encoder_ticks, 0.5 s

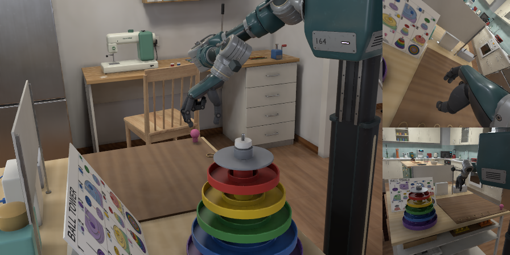R joints 30 57 -48 138 24 -107 95, 410 -210 237, 1 4 -100, 79 -62 -2, 59, tips 15 10 124, 23 84 125, 6 84 125, -10 40 66, -22 39 60. Torso joints 791. Base. Camera 1191 637 616, -62 -71 -33, -74 67 -5
2388,2693,1502,3613,2319,832,3129,59,15,10,124,23,84,125,6,84,125,-10,40,66,-22,39,60,791,0,0,2048

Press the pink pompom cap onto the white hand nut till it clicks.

2182,2928,1550,3638,2328,965,3369,59,15,10,124,23,83,126,6,83,125,-10,40,65,-21,39,60,791,0,0,2048
